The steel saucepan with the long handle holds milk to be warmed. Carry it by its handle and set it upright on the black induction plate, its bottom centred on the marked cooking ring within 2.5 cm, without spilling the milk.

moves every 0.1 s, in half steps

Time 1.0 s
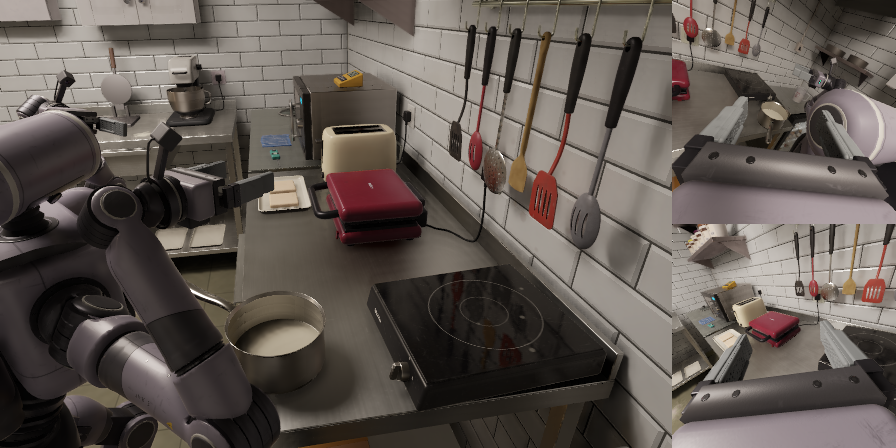C527 R464556410558507581582499442094e468609338 L379552469587508452455476414094e337610533

hold
hold
Re505498509
Re510502515
R500500502500500500474e513502518
R499506506501498506500e508502513
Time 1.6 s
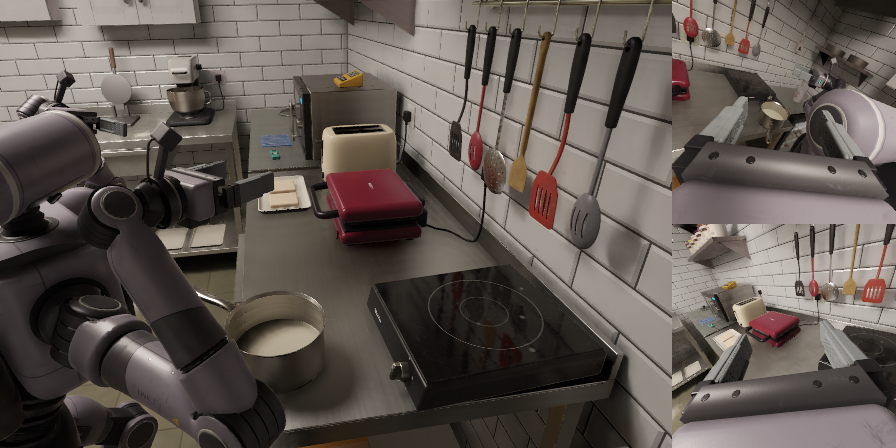C527 R464556410557507582582499442094e469609340 L379552469587508452455476414094e337610533

R498514514500496512500e505500509
R494526529500490524500e503502504
R488538544499486535500
R478550556497482545500
R467556563495482549500e502488500
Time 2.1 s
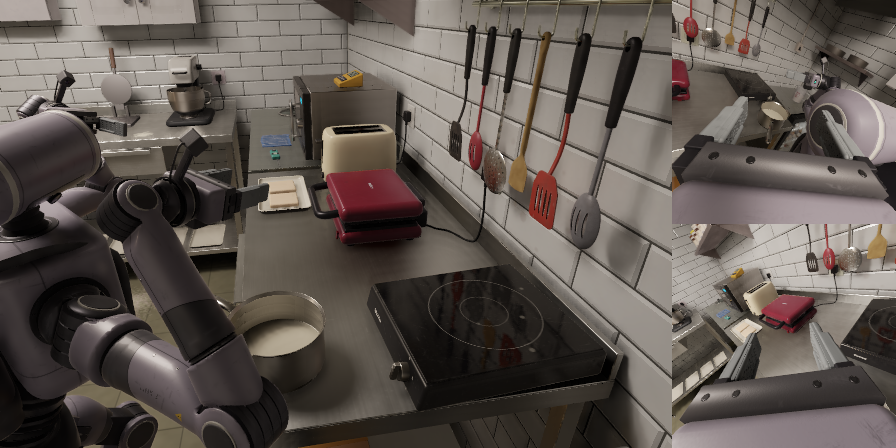C527 R462564420545521587585520451068e470609341 L379552469587508452455476414094e337610533

R460554560491484548500e511482521 Le500500502
R456552557486484544500
R447554554480488545500
R441558551474490544500
R434564546468496541500
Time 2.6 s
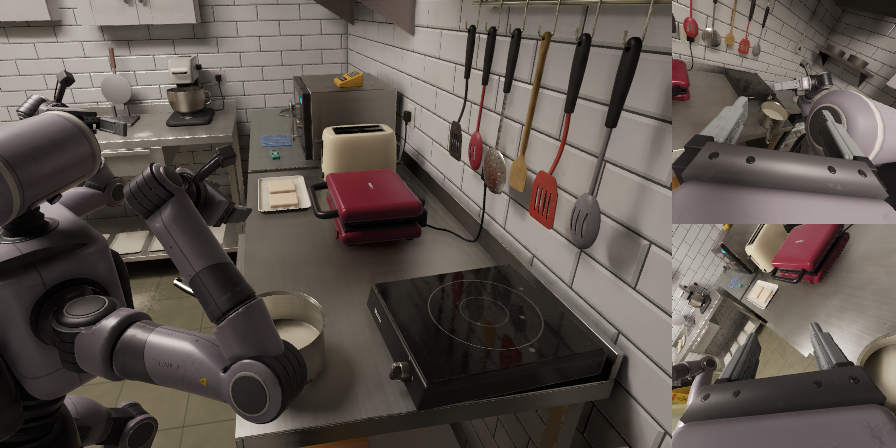C527 R449579435519548586575549456068e476604355 L379552469587508452455476414094e337610533

R434568534461502536500
R438570519456508531500
R447572508453516525500e499448565
R461570494454526515500e493434533
R473566482454532507500e485426520
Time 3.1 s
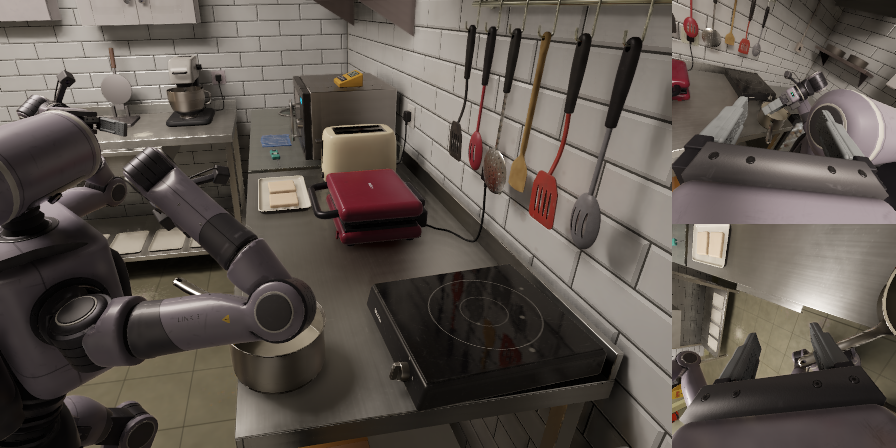C527 R434598440511581558555543429068e478592375 L379552469587508452455476414094e337610533

R488562473458538500500e482430515
R501556467461544496500e477432511
R511550464464546489500e473430508
R519542463469548484500e468430505
R525534462475550479500e464432503
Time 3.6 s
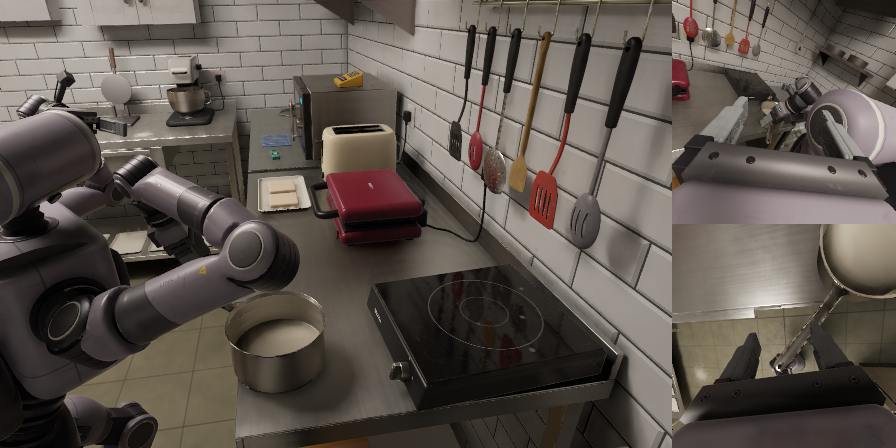C527 R434612432532593518522511403068e472573378 L379552469587508452455476414094e337610533

R529528461479550479500e460434504
R529522463482550476500e454432505
R529516465486550474500e447430508
R528512468490550473500e441434511
R524508472492548473500e443440514
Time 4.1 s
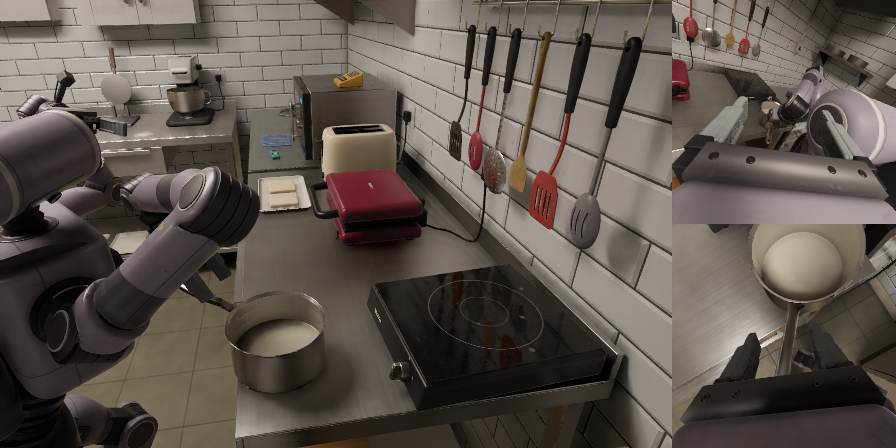C527 R441618423552584484476496403068e459555379 L379552469587507452455476414094e337610533

R521504477495540477500e450456519
R514502482497532480500
R508502489498522486500
R505500493499514490500
R503500495499508494500
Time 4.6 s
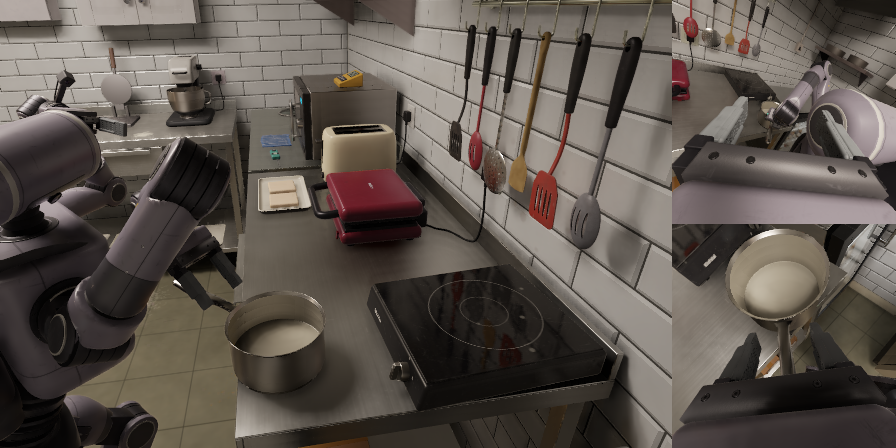C527 R445619419558574466450499413068e451548385 L379552469587508452455476414094e337610533

R502500498
hold
hold
R502506502500500500484
R506516501
R510528499500498500500
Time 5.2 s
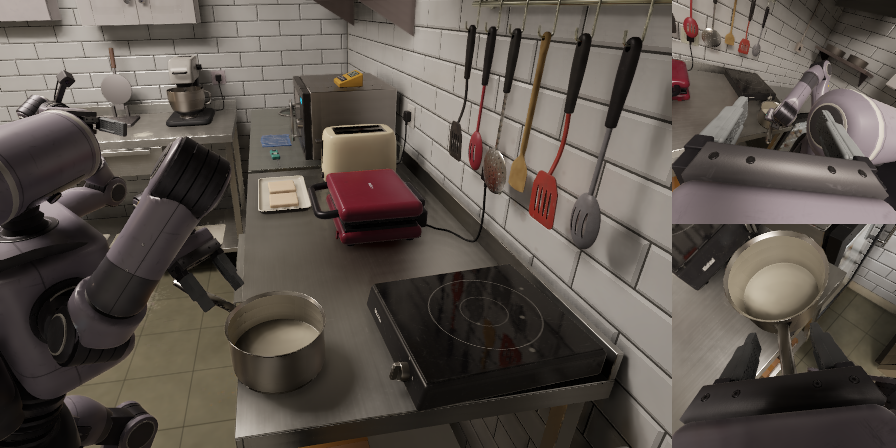C527 R445621418559573465449500414062e451548386 L379552469587508452455476414094e337610533

R511536494
R513538492
R513532494
R509526495
R507520495
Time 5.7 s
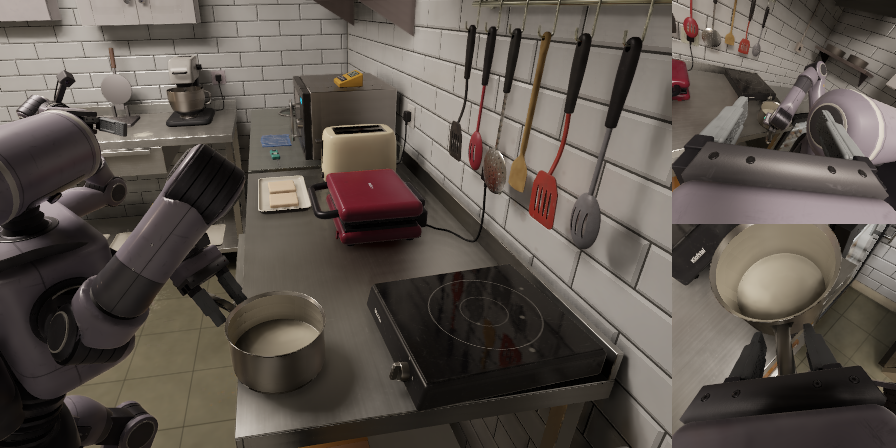C527 R449630417559573465449500414052e455552388 L379552469587508452455476414094e337610533

R506514497
R502510500
R500504500
hold
hold
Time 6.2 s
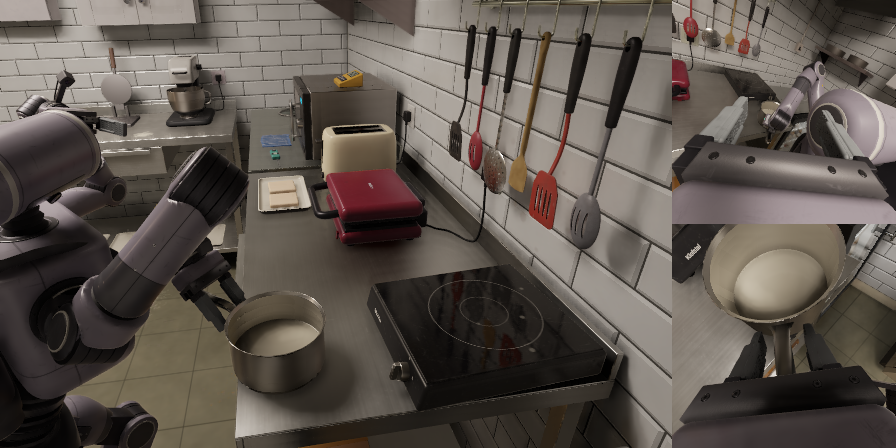C527 R449632417559573466449500414052e456553388 L379552469587508452455476414094e337610533

R500502500500500500460
R502502500500500500460
R502500498498500498460
R502500498498500498460
R500500498498500498476
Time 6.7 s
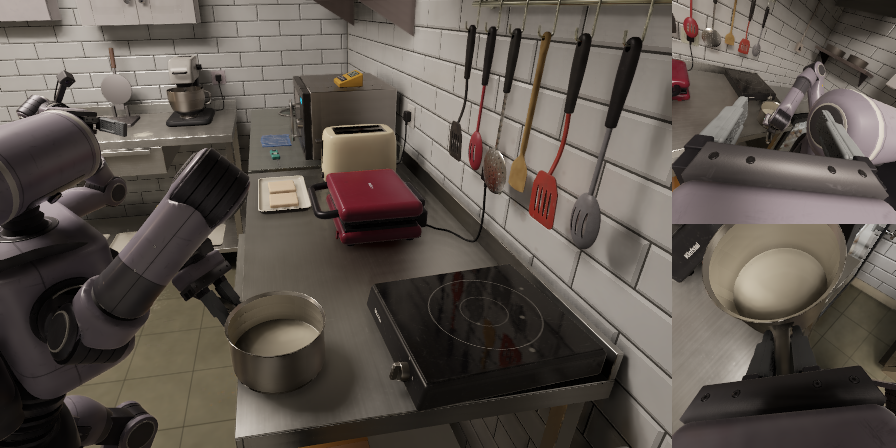C527 R449632417558574466449500414024e456553388 L379552469587508452455476414094e337610533

hold
hold
hold
hold
hold
R500494500
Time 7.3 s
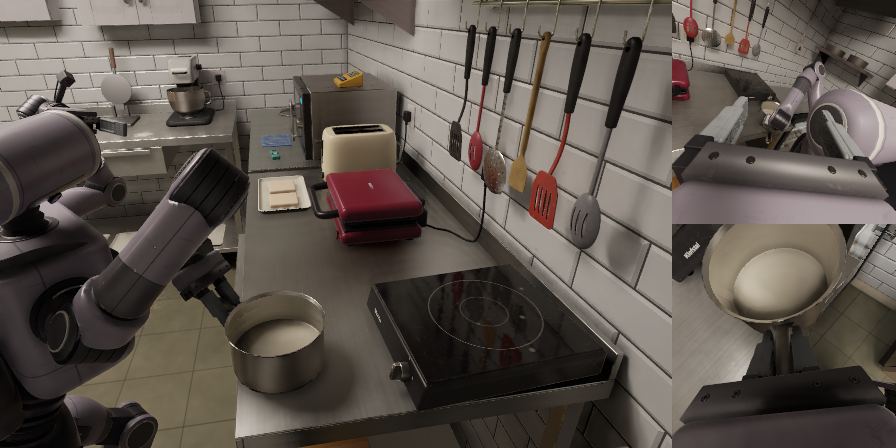C527 R449632416558574466449500414024e456553388 L379552469587508452455476414094e337610533

R500488500
R500476500
R500466500
R500462500
R502464502
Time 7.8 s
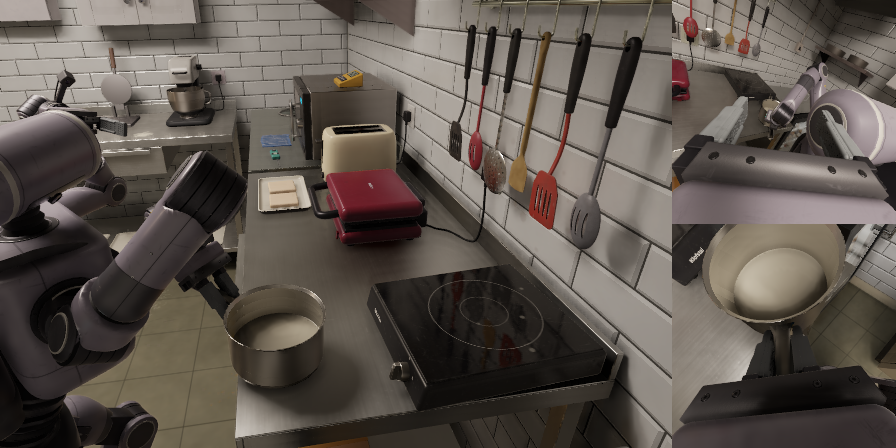C527 R449627416556576467449500414024e456552383 L379552469587508452455476414094e337610533

R500470502
hold
R498490500
hold
R500492498497500490500
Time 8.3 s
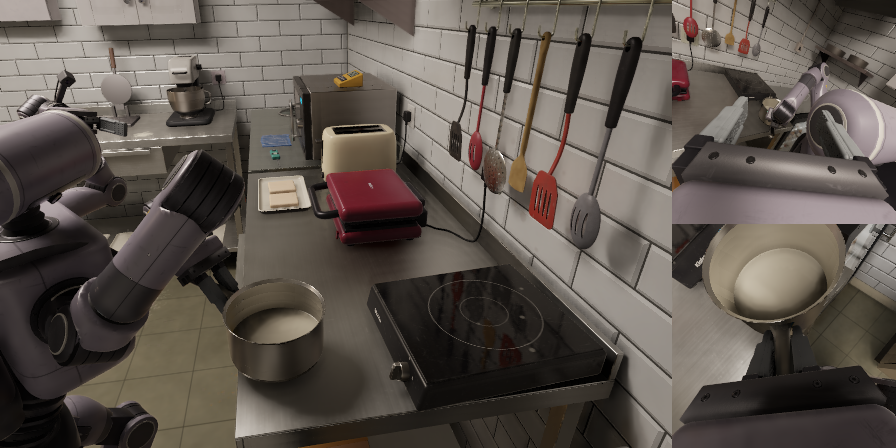C527 R449624417556576467449500414024e456551382 L379552469587508452455476414094e337610533

R500484498494500489500
R500474502
R507460509495498491500
R518448515
R537440531497496492500
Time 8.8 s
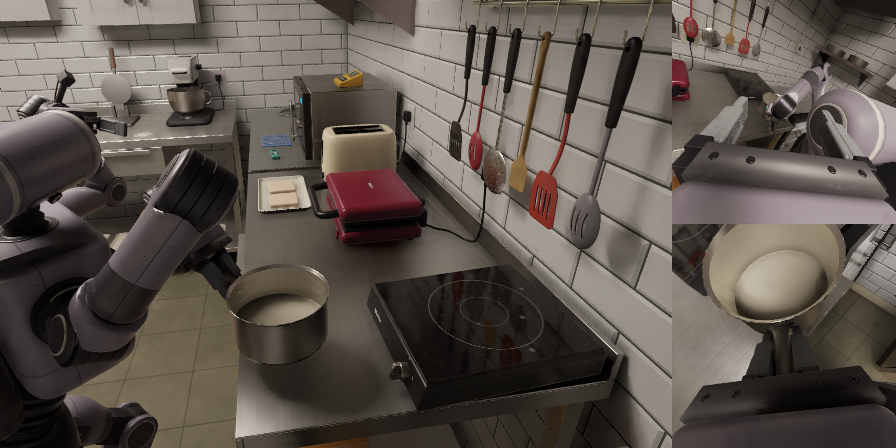C527 R452616419559574466450500413024e454550380 L379552469587508452455476414094e337610533

R555442546495494493500e505502491
R575452554495492493500e510506501
R585464554497492492500e513508508
R595476553497490492500e518512510
R598484548497490492500e520518511
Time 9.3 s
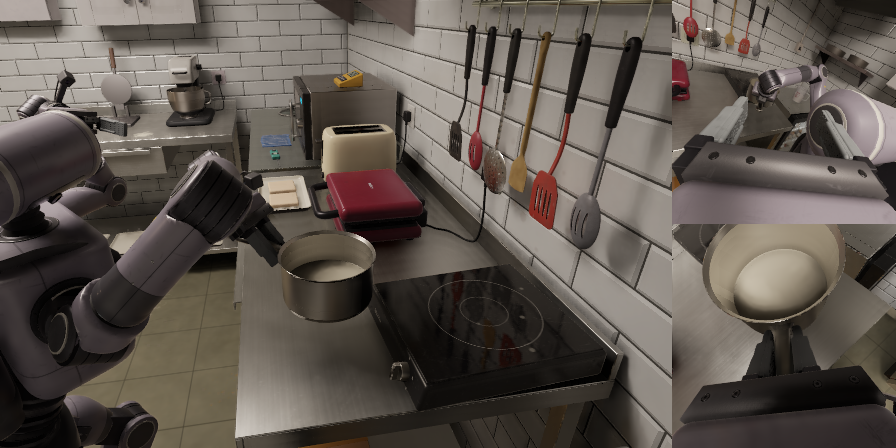C527 R474607433561574472459500409024e458554379 L379552469587508452455476414094e337610533

R601490540497490492500e517518508
R604492531497490492500e516518502
R608492519497490492500e518520495
R608490508497490492500e517518491
R607490496497490490500e518522483
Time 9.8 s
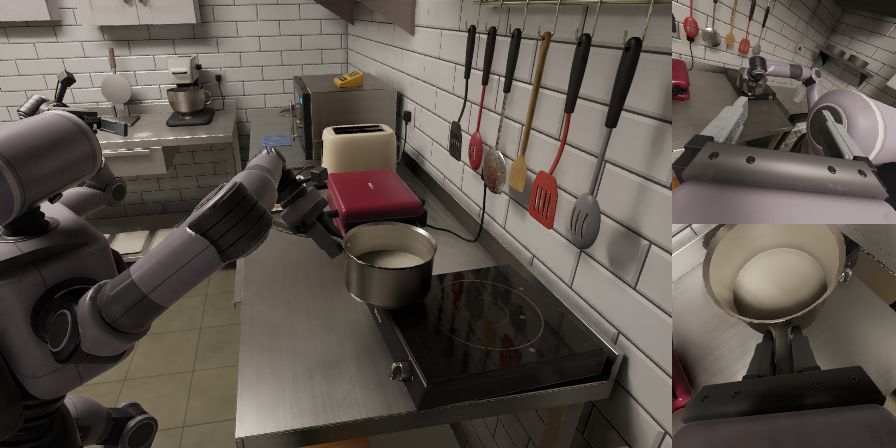C527 R503607438563574478468499405024e464561378 L380552469587508452455476414094e337610533

R605490489497488490500e525536478
R604490479499488492500e530546471
R603490471499490492500e526546468
R595490462499492490500e522546469
R589490459499492490500
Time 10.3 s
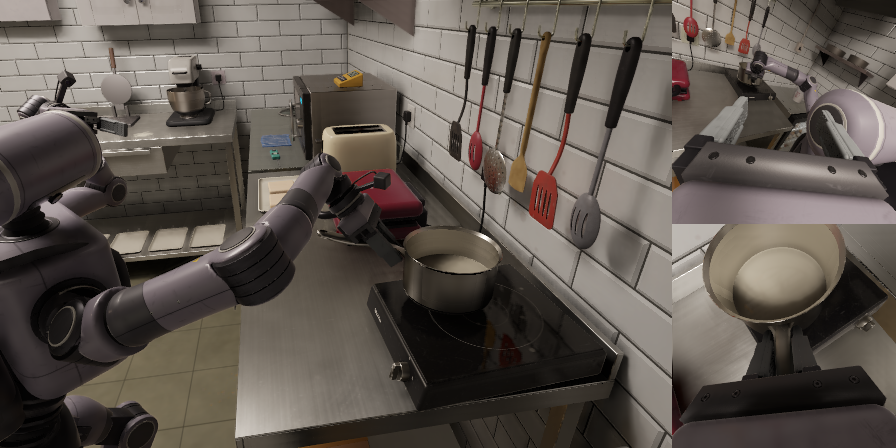C527 R530608429565574484477499403024e472573371 L380552469587508452455476414094e337610533

R577492458499492490500
R563496462499492490500
R545504473
R530510483501496490500e510530484
R513510494e508526487
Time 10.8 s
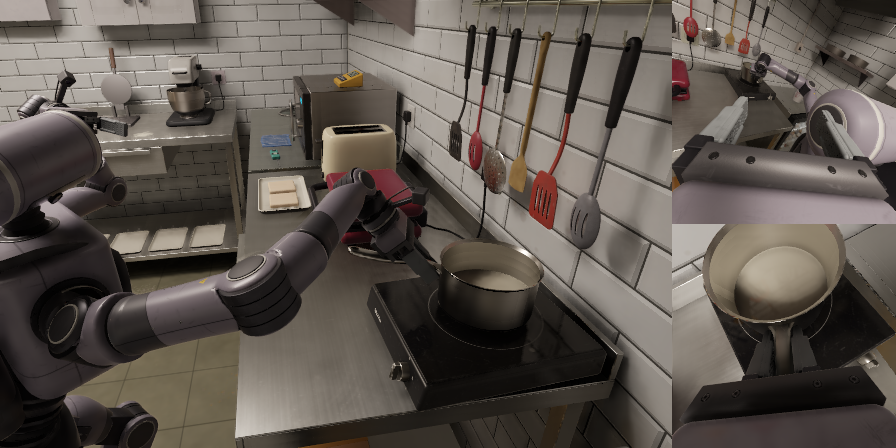C527 R544611421566574487482499402024e474580365 L380552469587508452455476414094e337610533

R504506497e503510493
R498496502499500492500
hold
R500488502501500490500
hold
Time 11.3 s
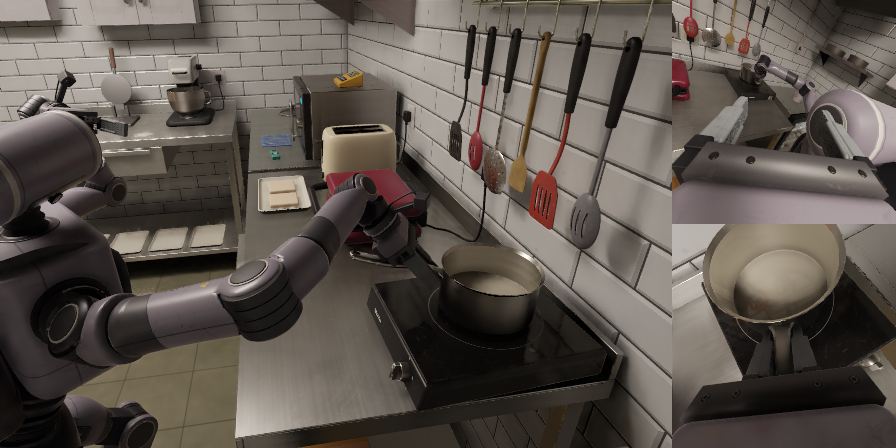C527 R544613420567574488482500402024e474582364 L380552469587508452455476414094e337610533

R498490500
hold
R498496500
R498500500499500494500
R498502500
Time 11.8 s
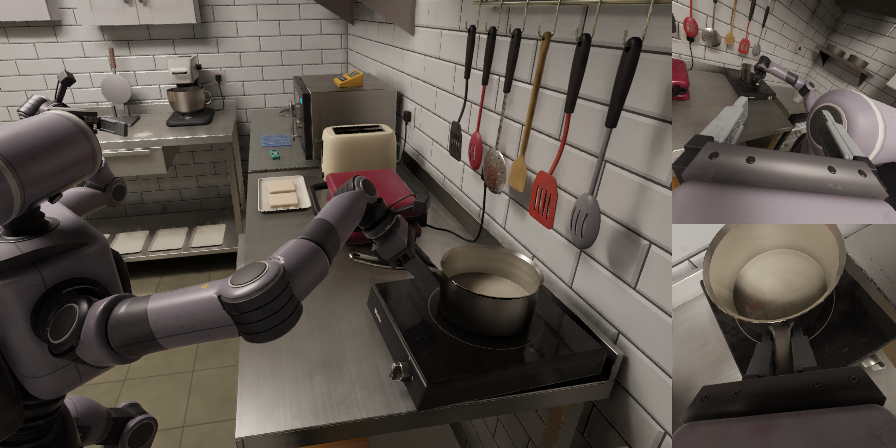C527 R544615420566574488482500402024e474582364 L380552469587508452455476414094e337610533

R500500500
R498500500
R498502500
R498502500
R498506500
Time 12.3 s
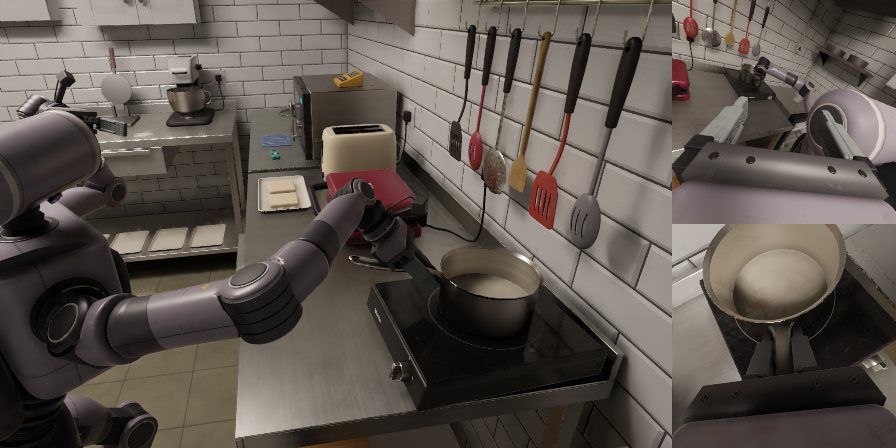C527 R544615421567573487482499402024e474582364 L379552469587508452455476414094e337610533

R498494500499500494500
hold
hold
hold
hold
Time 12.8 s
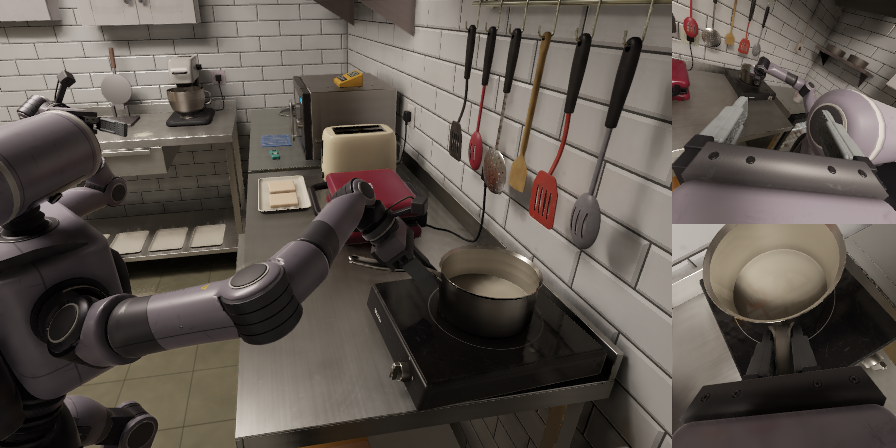C527 R544615421567573487482499402024e474583363 L379552469587508452455476414094e337610533

hold
R502498500503500504540
R502498500503500504540
R502498500500500500540
R500498500500500498540
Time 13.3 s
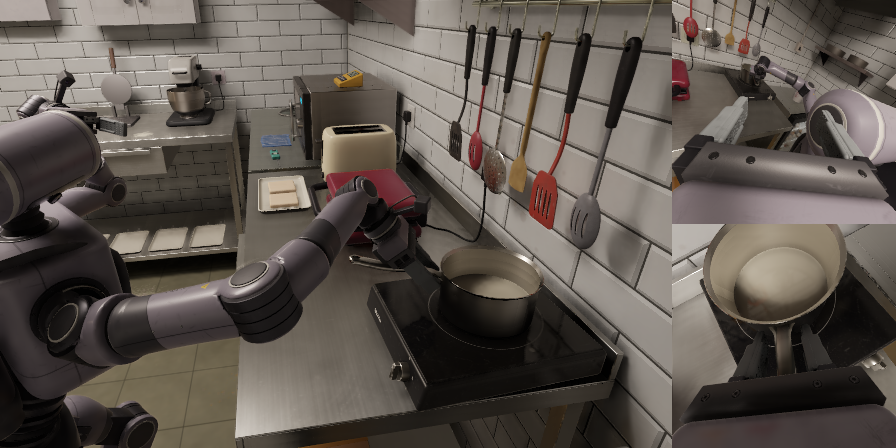C527 R544615421566574488482500402045e474582364 L379552469587508452455476414094e337610533

R500500498500500500523
R500500498500500500500
hold
R498498500
R494494501
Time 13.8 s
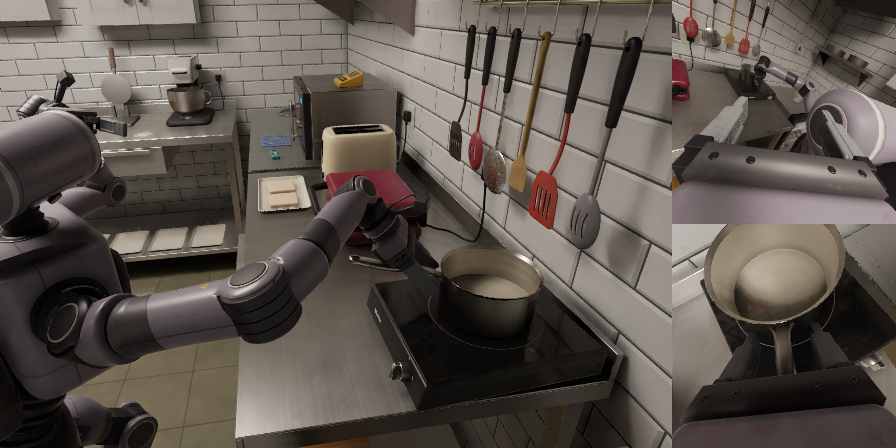C527 R544614420566574488482500402068e474582364 L379552469587508452455476414094e337610533

R488484502
R476470503
R465458507
R451446509
R441438511
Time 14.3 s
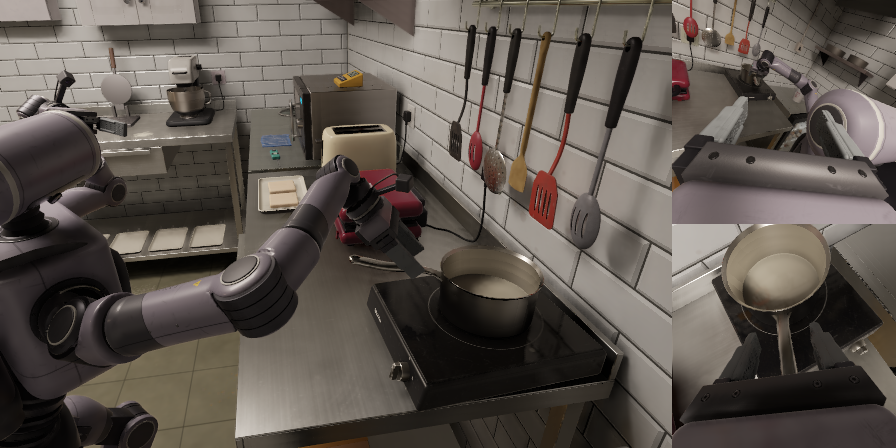C527 R535604422566574488483500402068e473579363 L379552469587508452455476414094e337610533

R439440511
R443448510
R458464506
R476478503500502500500
R488492502
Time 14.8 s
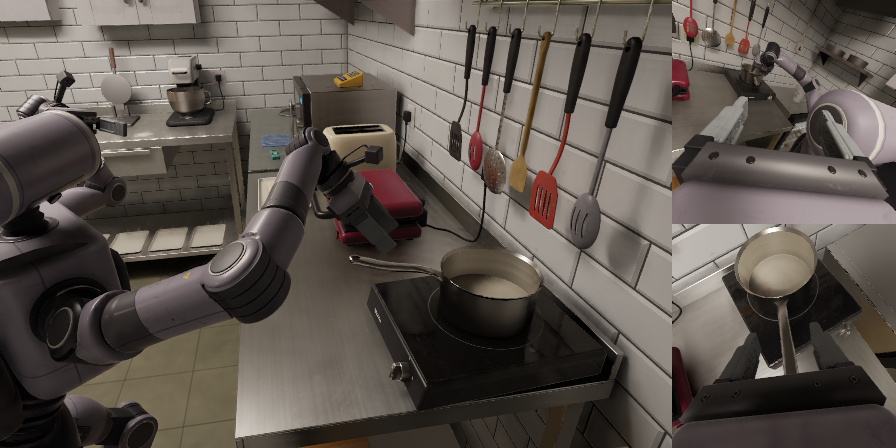C527 R523593424566574488482500402068e471574364 L379552469587508452455476414094e337610533

R496498503
hold
hold
hold
hold
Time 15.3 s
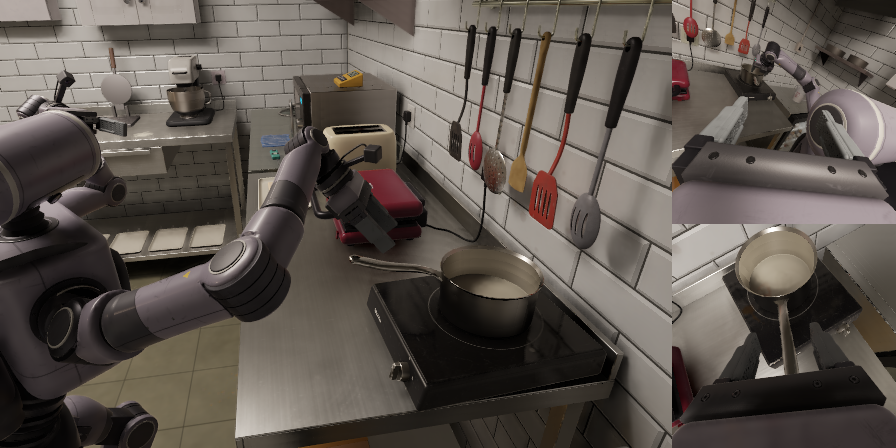C527 R523593424566574488482500402068e471574364 L379552469587508452455476414094e337610533

hold
hold
hold
hold
hold
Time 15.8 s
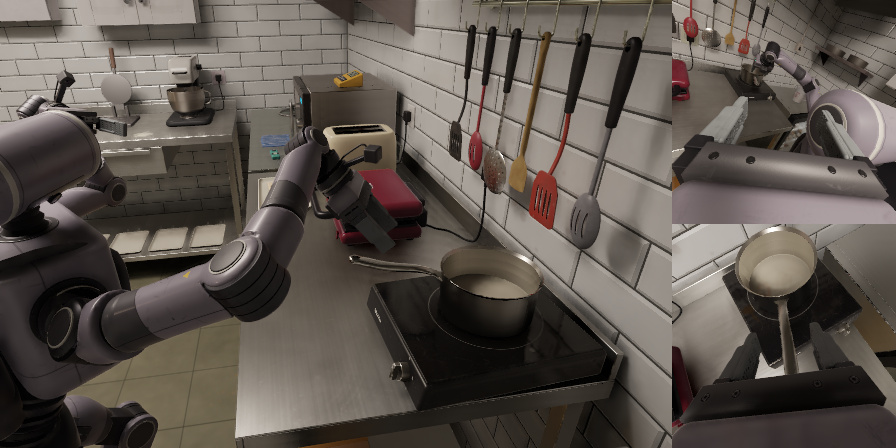C527 R523593424566574488482500402068e471574364 L379552469587508452455476414094e337610533

done
